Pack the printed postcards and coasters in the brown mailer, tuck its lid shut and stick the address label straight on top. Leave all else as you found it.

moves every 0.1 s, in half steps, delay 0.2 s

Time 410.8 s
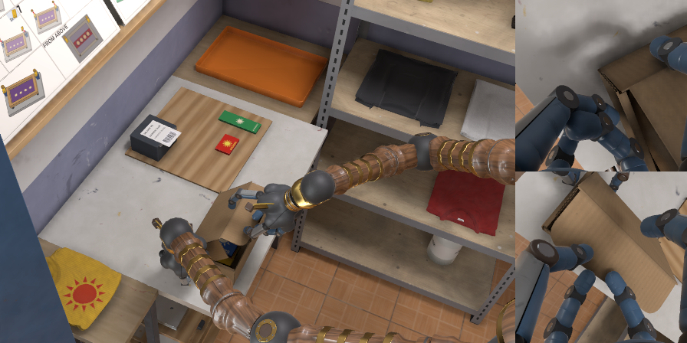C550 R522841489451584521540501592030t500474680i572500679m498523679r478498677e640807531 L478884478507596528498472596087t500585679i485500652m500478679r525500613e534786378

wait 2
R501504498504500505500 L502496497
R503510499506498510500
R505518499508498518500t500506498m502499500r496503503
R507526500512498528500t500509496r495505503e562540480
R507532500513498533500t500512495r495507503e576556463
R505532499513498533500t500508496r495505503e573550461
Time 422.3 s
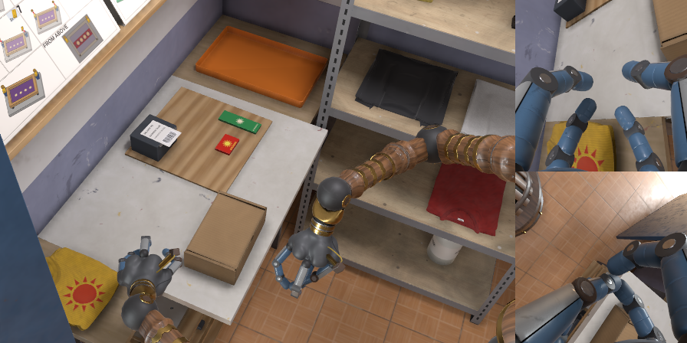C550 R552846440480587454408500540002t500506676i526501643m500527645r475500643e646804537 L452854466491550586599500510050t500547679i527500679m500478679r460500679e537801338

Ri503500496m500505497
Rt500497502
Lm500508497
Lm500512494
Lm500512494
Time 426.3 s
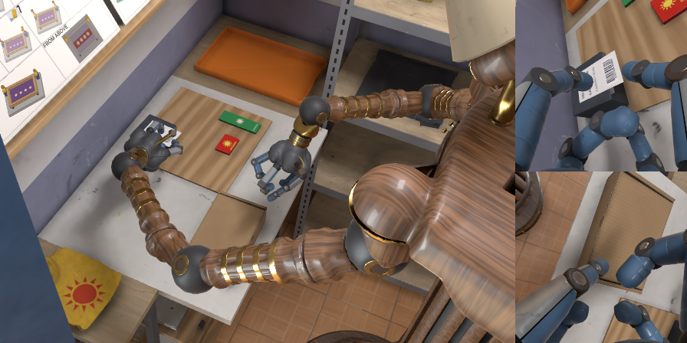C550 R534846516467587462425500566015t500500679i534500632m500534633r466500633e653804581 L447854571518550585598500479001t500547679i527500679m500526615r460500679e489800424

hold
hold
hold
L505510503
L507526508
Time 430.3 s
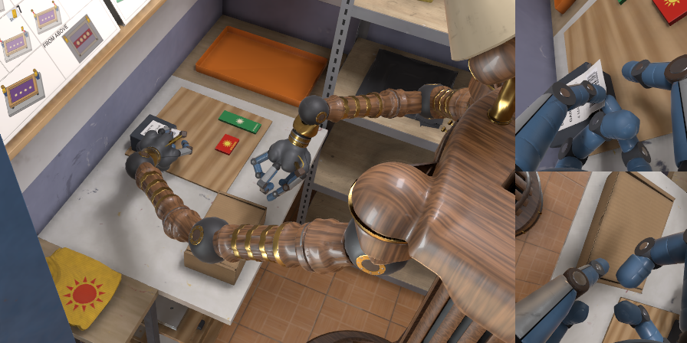C550 R534846516467586462425500566015t500500679i534500632m500534633r466500633e653804581 L454867585518550584598500479002t500547679i505500676m500526614r487499679e496801441

L507432476r503504498e475490460
L505446482i499499500r504503498
L504464489i499498500r503501499
L503480495i498498499r503498499
Lr502495500
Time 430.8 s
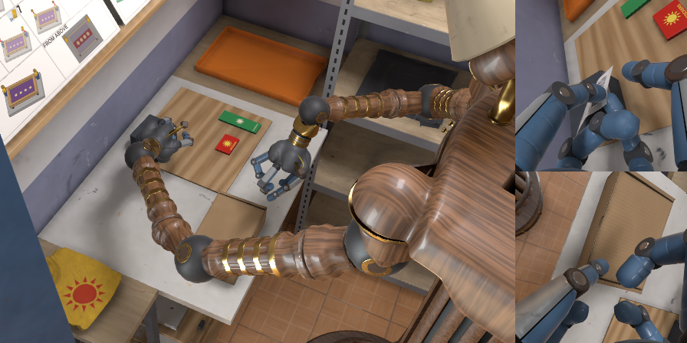C550 R534846516467587462425500566015t500500679i534500632m500534633r466500633e653804581 L455852581518551584598500479002t500547679i506500676m500526614r488503678e490799429

Li497499498r501493500
L502498497i496501497r501493500
L503498495502502501500i495503497r500495500
L511494488503502502500
L522492478504502505500
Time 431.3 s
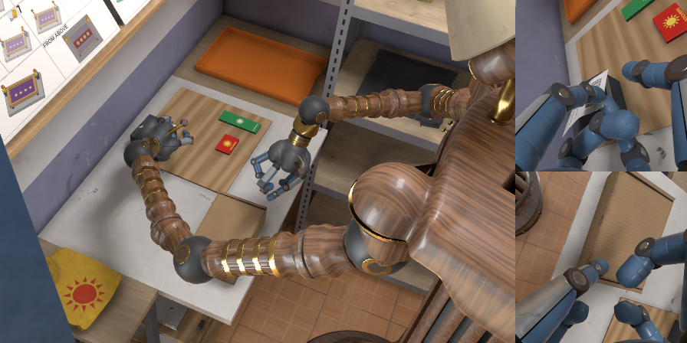C550 R534846516467587462425500566015t500500679i534500632m500534633r466500633e653804581 L455852580519550584598500478002t500547679i505498675m500526614r488496679e490799429

L537490459505502507500
L550488441508502509500e513536422
L558490427508502509500
L561496417506504506500
L564502412504504505500e544544412
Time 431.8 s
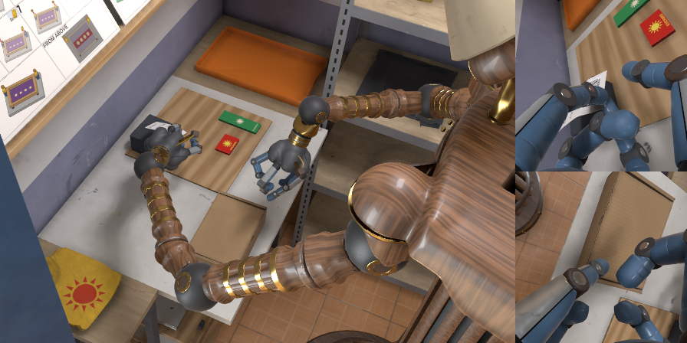C550 R534846516467586462425500566015t500500679i534500632m500534633r466500633e653804581 L465849568516547587597509477002t500547679i503500674m500526614r487494680e493808410

L562506411502504504500e548540412
L561508410503504502500e555538416
L560506412503504502500e544522415
L560506415e526500411
L560508412501502503500e506478405
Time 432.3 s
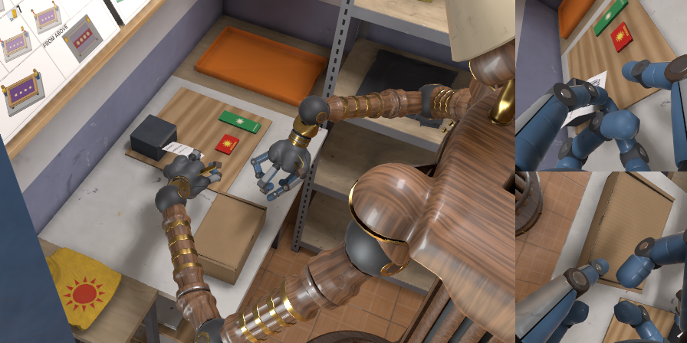C550 R534846516467586462425500566015t500500679i534500632m500534633r466500633e653804581 L479850546515544589596514476002t500547679i503500674m500526614r487494680e505818388

L561510410501504503500e514476404
L561510406501504503500e536486410
L563508407502504501500e548490412
L563508407502504501500e547486414
L561510410501504503500
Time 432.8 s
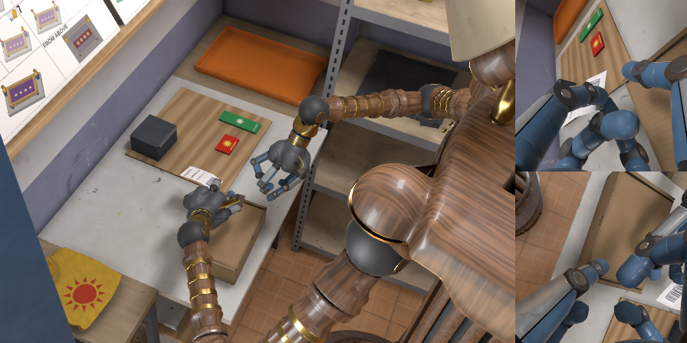C550 R534846516467586462425500566015t500500679i534500632m500534633r466500633e653804581 L497852519514542590596518476002t500547679i503500674m500526614r487494680e517816356

L558512416501504503500
L553514427e512454431
L545514438500504500500e477434443
L530514455e467440461
L520510472e474462481
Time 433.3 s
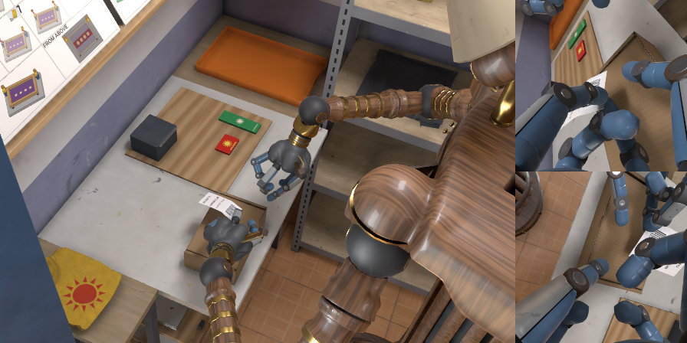C550 R534846516467587462425500566015t500500679i534500632m500534633r466500633e653804581 L511855497515541590595520475002t500547679i503500674m500526614r487494680e524806334

L511504488e483482493
L505500496e491492499
Le496498502
hold
hold
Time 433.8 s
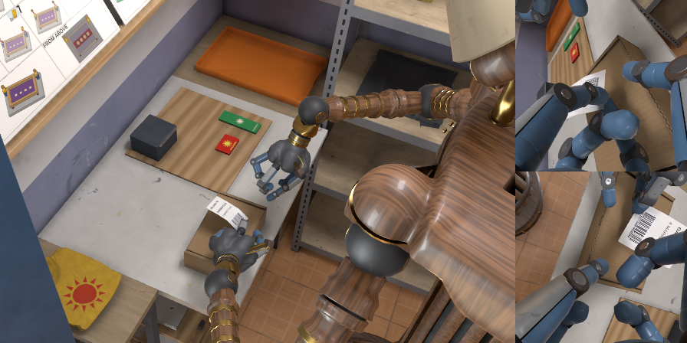C550 R534846516467587462425500566015t500500679i534500632m500534633r466500633e653804581 L514856494516541590595520474002t500547679i502501674m500526614r487494680e521800331

hold
L502500501
L501500503
hold
hold
L503500499499498497500e487494502
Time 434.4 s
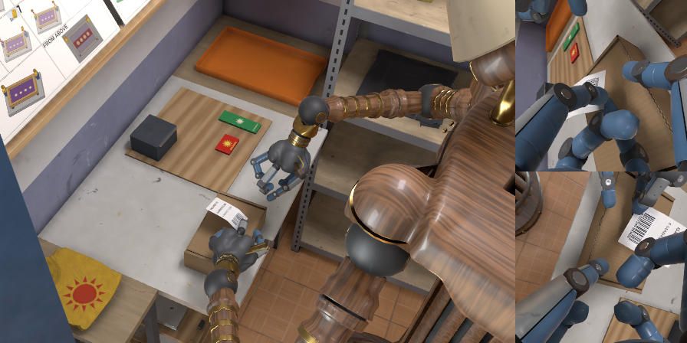C550 R534846516467587462425500566015t500500679i534500632m500534633r466500633e653804581 L514857494516541590595520474002t500547679i502501674m500526614r487494680e521800332

L504500500499498495500e475486504
L504502500495496488500e466478508
L502502501494496483500
L502502501495496481500
L504502500493494480500
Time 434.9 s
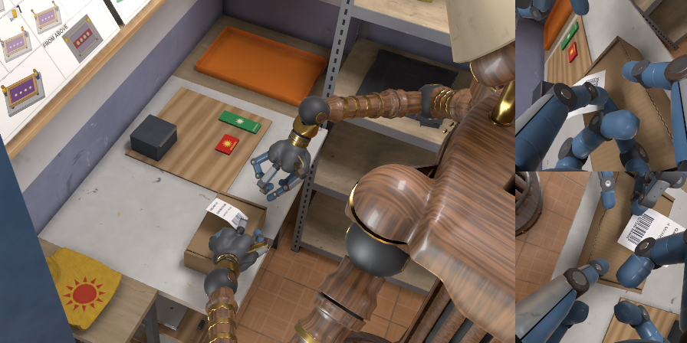C550 R534846516467587462425500566015t500500679i534500632m500534633r466500633e653804581 L514857494516542589596514476002t500547679i502501674m500526614r487494680e516797332

L504502500493494480500
L502502501493494480500
L502502501493494480500
L504502500493496480500
L504504500492496482500
